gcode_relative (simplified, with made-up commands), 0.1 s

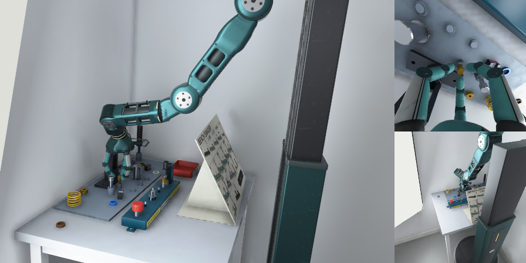R 498 -67 62, 0 0 -100, 9 100 0, 29, tips 0 -22 153, 20 11 153, -20 11 152. Base. Camera 43 1100 563, 15 -96 -25, -98 -17 8

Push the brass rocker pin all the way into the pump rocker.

G91 G1 X0.0 Y0.0 Z0.0 A0.0 B0.0 C0.0 S28.8
